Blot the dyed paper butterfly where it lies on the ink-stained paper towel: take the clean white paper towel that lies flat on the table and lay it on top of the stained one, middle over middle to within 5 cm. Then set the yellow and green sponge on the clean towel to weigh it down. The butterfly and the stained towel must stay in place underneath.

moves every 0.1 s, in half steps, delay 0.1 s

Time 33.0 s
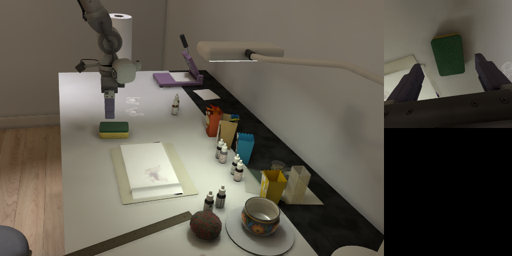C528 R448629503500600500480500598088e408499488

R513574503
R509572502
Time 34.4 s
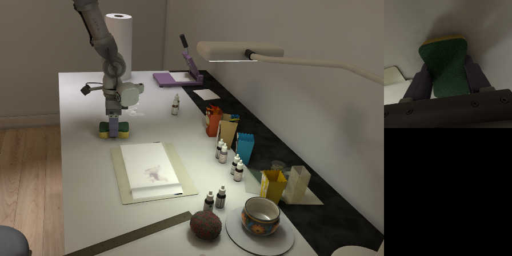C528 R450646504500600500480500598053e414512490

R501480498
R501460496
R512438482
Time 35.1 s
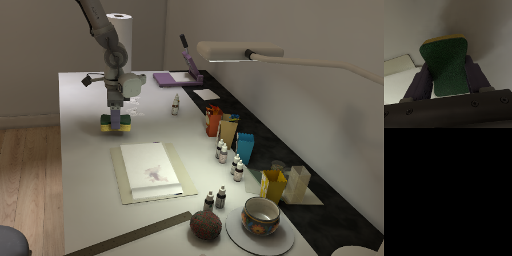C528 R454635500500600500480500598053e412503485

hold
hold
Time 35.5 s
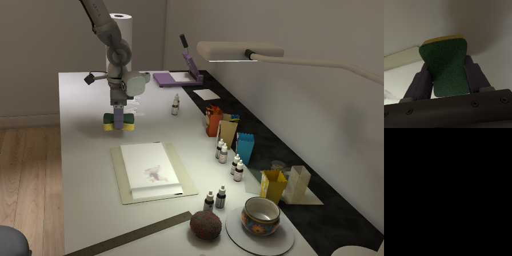C528 R456633497500600500480500598053e413503484

R512498482
R528498463
R547496433
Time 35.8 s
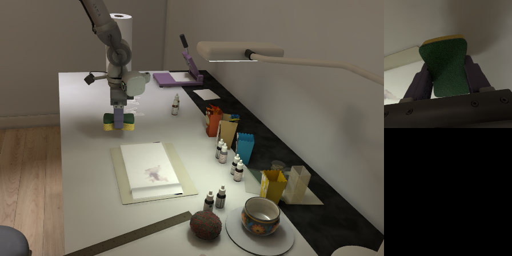C528 R457633496500600500480500598053e413503482

R562496411
R574496398
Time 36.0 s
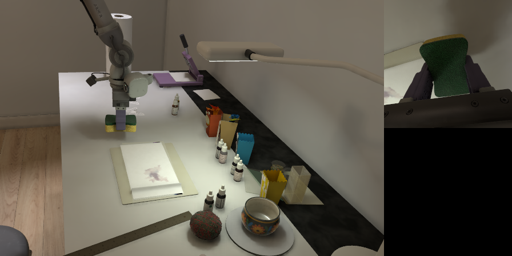C528 R460633491500600500480500598053e415504478

R580496390
R584496385
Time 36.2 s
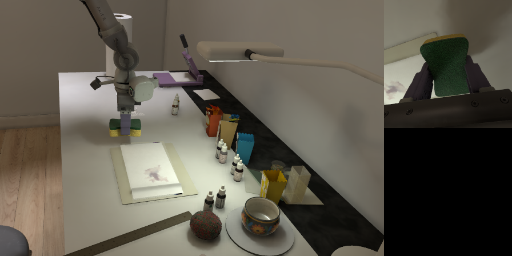C528 R466633483499600500480500598053e418506472

R582496384
R581496385
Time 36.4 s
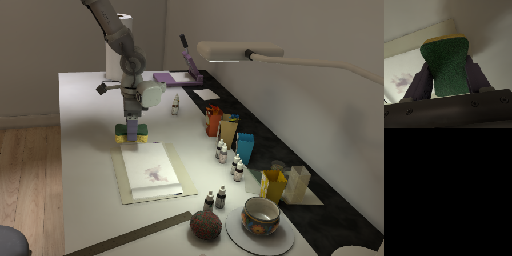C528 R473632474499600500480500598053e420509466

R576500392
R565512408
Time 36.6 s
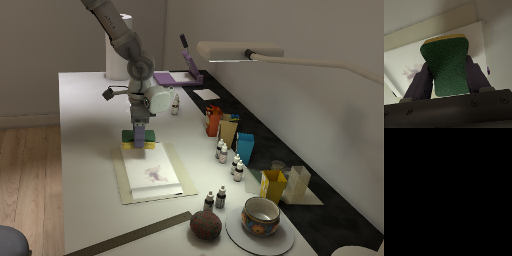C528 R480632463499600500480500598053e422512460

R547526430
R530542457
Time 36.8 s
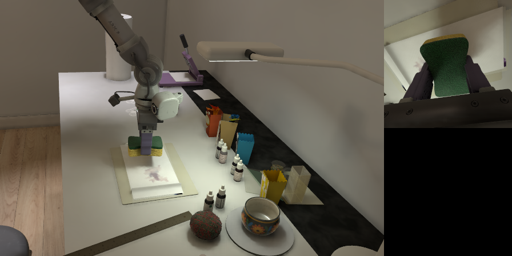C528 R484633458499600500480500598053e424517456

R516552477
R509554489
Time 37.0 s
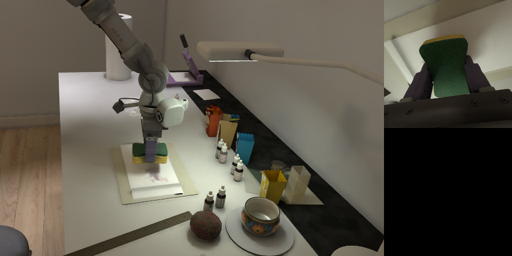C528 R487636455499600500480500598053e425521455

R504550495500500497525
R501534498
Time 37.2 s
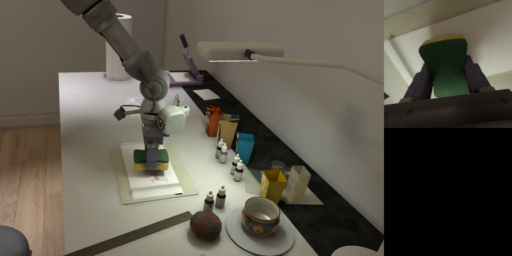C528 R487642454499600500480500598053e426525454

R500518500
hold
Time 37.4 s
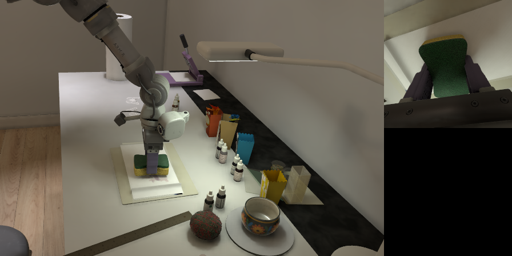C528 R487644454500600500480500598069e427526454

hold
hold
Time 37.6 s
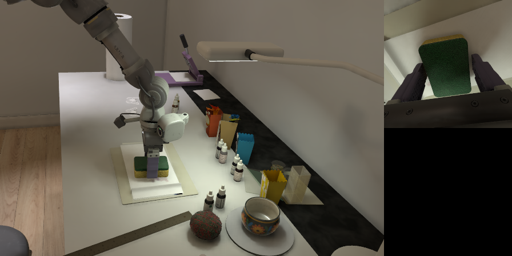C528 R487644454500600500480500598078e427526454

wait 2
R500480500
R499458502
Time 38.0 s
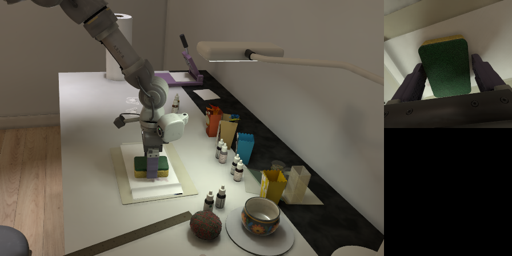C528 R487644454500600500480500598078e427526454

R494426501
R484404500500500500505
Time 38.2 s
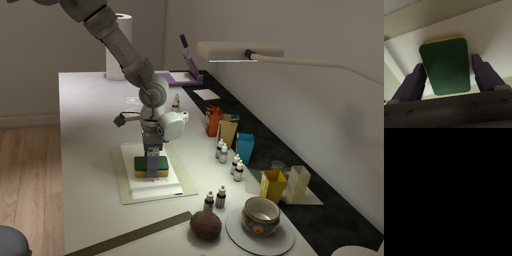C528 R487641454501600500480500598078e426522455

R462394500
R437398498499500502510
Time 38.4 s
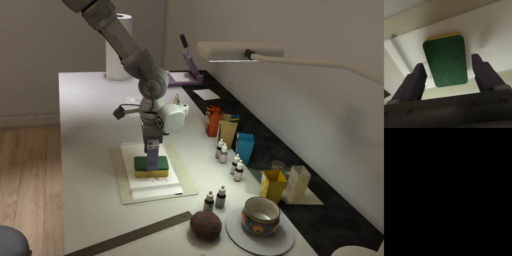C528 R486633454501600500480500598078e424514455

R412408497
R397418496500500503514
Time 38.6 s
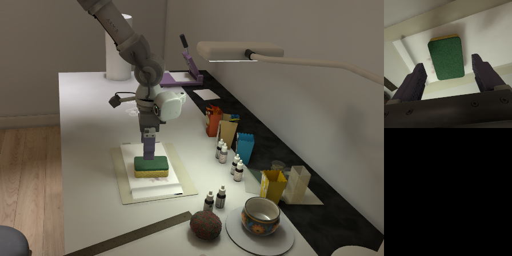C528 R482626454501600500480500598078e420505455

R394428496
R400436496
